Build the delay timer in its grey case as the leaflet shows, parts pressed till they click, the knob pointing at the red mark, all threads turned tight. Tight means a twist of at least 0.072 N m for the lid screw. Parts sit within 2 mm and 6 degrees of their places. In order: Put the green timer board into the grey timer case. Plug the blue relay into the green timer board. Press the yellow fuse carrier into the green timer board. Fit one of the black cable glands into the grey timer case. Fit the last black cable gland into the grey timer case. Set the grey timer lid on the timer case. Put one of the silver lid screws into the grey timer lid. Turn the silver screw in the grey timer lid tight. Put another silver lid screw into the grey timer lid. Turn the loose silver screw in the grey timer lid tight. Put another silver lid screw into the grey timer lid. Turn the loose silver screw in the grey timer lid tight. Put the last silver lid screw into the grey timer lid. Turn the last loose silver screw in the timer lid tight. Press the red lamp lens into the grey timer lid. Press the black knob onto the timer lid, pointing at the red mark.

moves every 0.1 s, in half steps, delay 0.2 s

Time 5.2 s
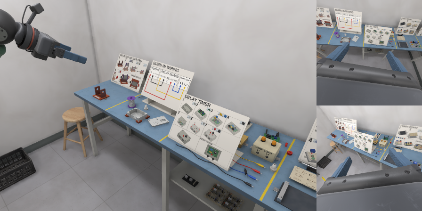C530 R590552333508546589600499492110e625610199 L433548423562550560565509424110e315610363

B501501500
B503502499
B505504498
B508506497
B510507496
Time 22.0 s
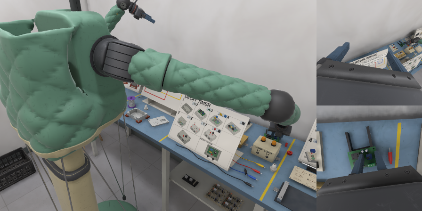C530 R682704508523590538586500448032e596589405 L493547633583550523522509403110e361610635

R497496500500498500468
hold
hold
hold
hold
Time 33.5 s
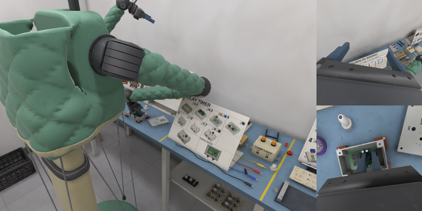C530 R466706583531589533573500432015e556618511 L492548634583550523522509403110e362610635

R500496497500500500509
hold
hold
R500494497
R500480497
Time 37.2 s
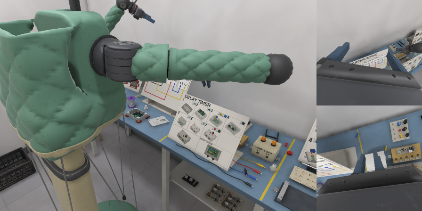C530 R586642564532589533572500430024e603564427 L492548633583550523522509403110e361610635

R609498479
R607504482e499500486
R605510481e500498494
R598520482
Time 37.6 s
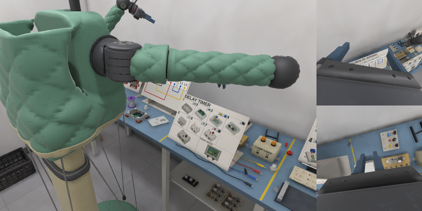C530 R609642560531589533572500430024e602563418 L493547633583550523522509403110e361610635

R585530485
R574540485
R564548487
R553560488
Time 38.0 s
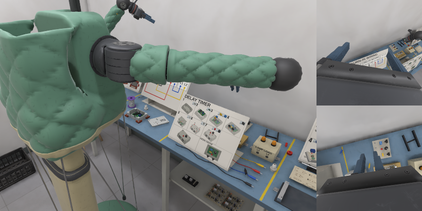C530 R629649557531589533572500431024e602565416 L493547633583550523522509403110e361610635

R543570490e501530535
R535582494
R531590495
R527592494
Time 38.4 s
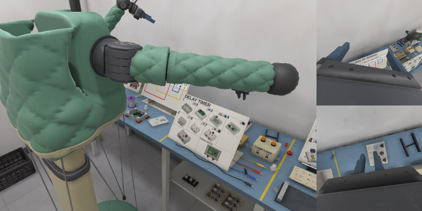C530 R639664555532589533572500430024e602571419 L493547633583550523522509403110e361610635

R521580494
R515566495e495536539
R512548495e497524537
R508530497
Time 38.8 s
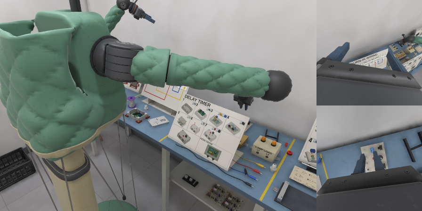C530 R644683554531589533572500430024e601579423 L493548633583550523522509403110e361610635

R504522498
R503516500
R501512498
hold
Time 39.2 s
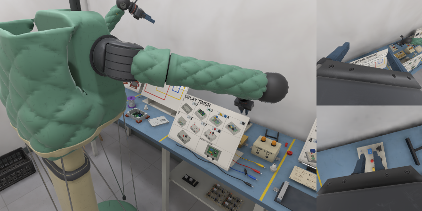C530 R646689554532589533572500430024e600581425 L493547633583550523522509403110e361610635

hold
R498496499
R498496499
hold
hold
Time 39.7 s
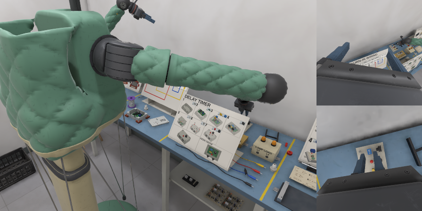C530 R647690554532589533572500430024e600582426 L493548633583550523522509403110e361610635

hold
hold
R497496500
R494496500
hold
hold
R498496499
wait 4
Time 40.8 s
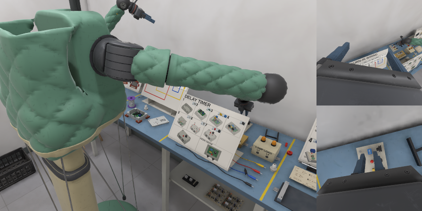C530 R646690554532589533572500430024e600582426 L493548633583550523522509403110e361610635

R500512503
R505528507
R506542511
R508546512
R505544510
R505532504
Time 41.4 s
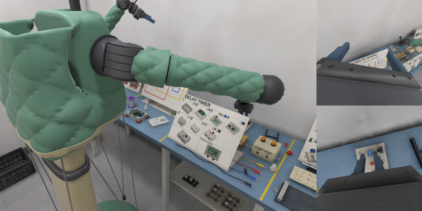C530 R648697556532589533572500430024e599587431 L493548633583550523522509403110e361610635

R502526501e494518534
R500516500
R500506500
hold
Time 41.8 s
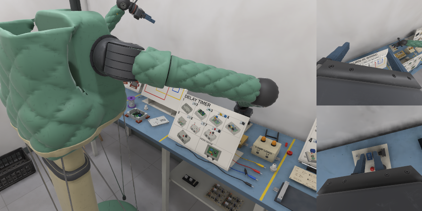C530 R649704557532589533572500430024e599590434 L493548633583550523522509403110e361610635

hold
R497496497498500499476
hold
R497496500500500500500
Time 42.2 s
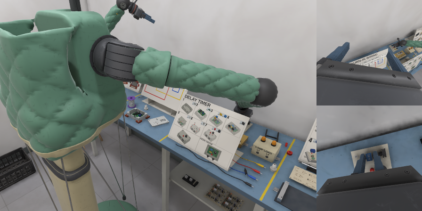C530 R649705557532589533572500430024e598590435 L493548633583550523522509403110e361610635

hold
hold
hold
R497482497
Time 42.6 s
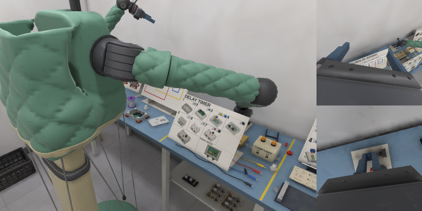C530 R649705557532589533572500430015e598590435 L493548633583550523522509403110e361610635

R496466499
R489448501500496500500
R479434503500492500500
R468414503500488500500
R459400507500484500500e509456487
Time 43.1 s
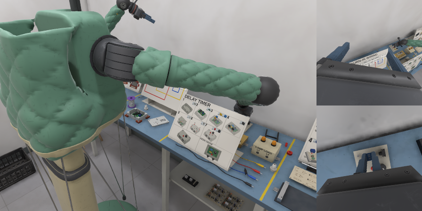C530 R648698557532589534573500432015e600585431 L493548633583550523522509403110e361610635

R457394507499482502500e509450489
R454388510499482502500e506456487
R452392509499482502500e505458488
R455392509500482500500e504462490
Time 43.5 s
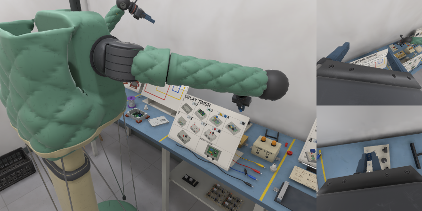C530 R640677559528589537580500441015e601575424 L493547633583550523522509403110e361610635

R455392509500482500500e504462495
R452396509500482500500e502464494
R447402509500482500500e503468503
R443408511499482502500e502472504
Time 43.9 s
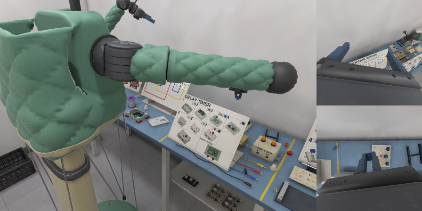C530 R631655561523589540587499451015e602565418 L493548633583550523522509403110e361610635

R437420511499482502500e502474510
R430428513502482501500
R422444514500482500500
R416448517500482500500
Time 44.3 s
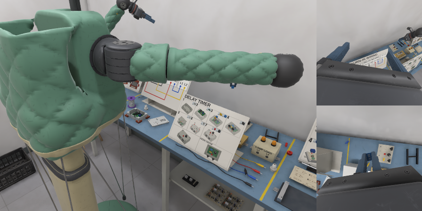C530 R619637563517589542593500463015e602559416 L493547633583550523522509403110e361610635

R408464517499482502500
R400474516499482502500e503494532
R393482518500482500500e504496538
R389490520502482501500e503500545
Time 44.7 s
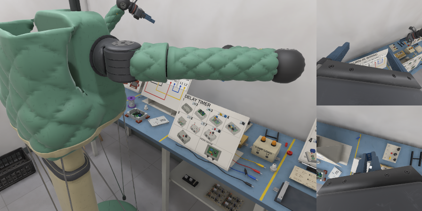C530 R600628567511589544597500476015e602556418 L493548633583550523522509403110e361610635

R384496520502482501500e503504551
R385496519500482500500e502504555
R382498519500482500500e501506562
R385498519500482500500e501504562
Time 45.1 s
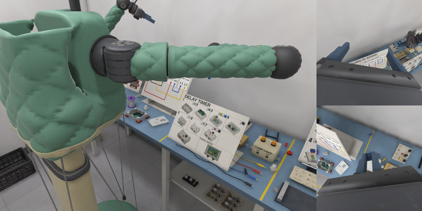C530 R577627571505589546599500489015e603556426 L493548633583550523522509403110e361610635

R384498520500482500500
R385498519500482500500
R383498517499482502500e495508575
R383496517500482503500e492502578
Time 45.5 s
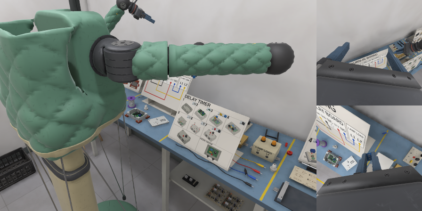C530 R553627576500589546600499502015e603556438 L492548634583550523522509403110e361610635

R382496519502480501500
R388498519500482500500
R386498517500482500500e483506589
R389498517500482500500
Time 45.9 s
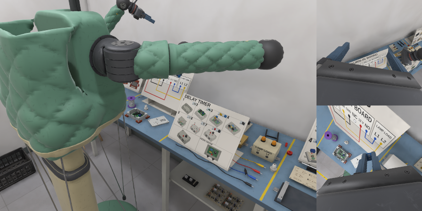C530 R528627580493589545599500515015e601557454 L492548634583550523522509403110e361610635

R390502516500482500500
R392508514502482501500
R400516514502482501500e474522578
R410526511502482501500e472520574
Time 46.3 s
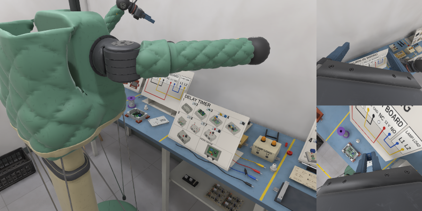C530 R505628584488589544596500528015e596559472 L492548634583550523522509403110e361610635

R419538511500482500500
R424552508500482500500
R432560507500482500500
R441570507502482501500e472552547
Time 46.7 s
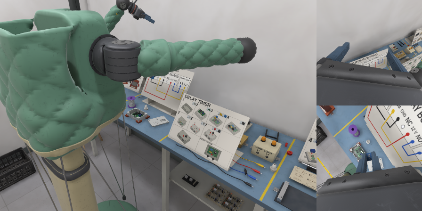C530 R486635588482589542592500540015e590564486 L492548634583550523522509403110e361610635

R449582503502480501500e473554540
R456592501500480500500e471560536
R462600501500482500500e474562530
R465604501500482500500e472560529
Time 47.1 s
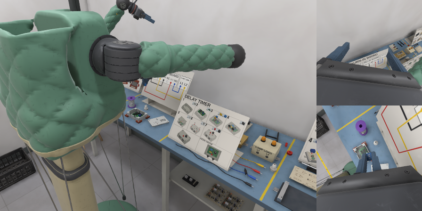C530 R474651590476589539585500553015e584575495 L492548634583550523522509403110e361610635

R467606501500482500500e471560527
R467604501502482501500e465562528
R469598499502482501500
R472586499501484498500
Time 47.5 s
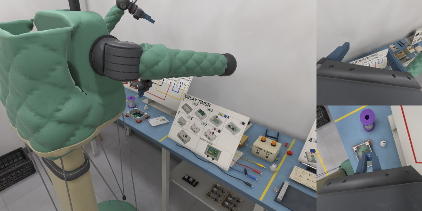C530 R467674591471589535577501564015e578588501 L492548634583550523522509403110e361610635

R477568499501488498500
R483550498500492500500e477524520
R489536498500494500500
R493526499
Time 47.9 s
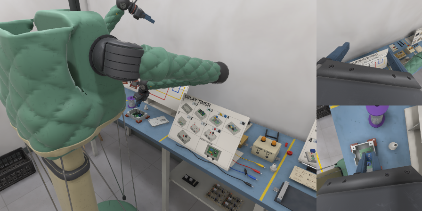C530 R461691591467589532570500571015e573597504 L492548634583550523522509403110e362610635

R494518498
R494512498
R497506497
hold
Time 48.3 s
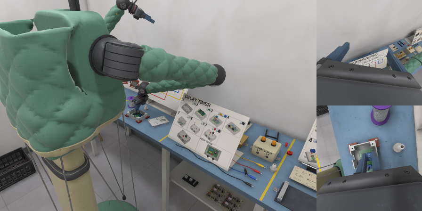C530 R460697591467589531569500573015e571600505 L492548634583550523522509403110e362610635

hold
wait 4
R501498496
hold
hold
